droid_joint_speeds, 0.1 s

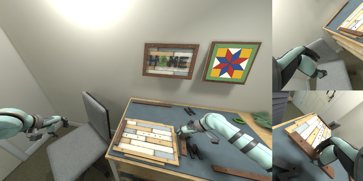R joints 27 60 -24 96 114 -80 -29, 454 -288 72, 0 0 -100, 31 95 0, 21, tips 13 22 104, 18 56 105, 3 56 105. L joints 86 110 -96 129 81 -42 52, 412 369 208, 0 1 -100, -98 18 0, 41, tips 13 -12 105, 18 -66 105, 3 -66 106. Torso joints 272. Base. Head 0 27. Camera 135 0 621, 84 0 -54, 0 -100 0

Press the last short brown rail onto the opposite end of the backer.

[0.13, -0.23, -0.16, 0.04, -0.14, -0.04, 0.07, 0.92, 0.000, 0.000, 0.000, 0.000, 0.000, 0.000, 0.000, 0.000, 0.000, 0.00, 0.01, 0.00, 0.01, 0.00, -0.01, 0.01, 0.48, 0.000, 0.000, 0.000, 0.000, 0.000, 0.000, 0.000, 0.000, 0.000, -0.001, 0.000, 0.000, 0.00, 0.00, 0.00]
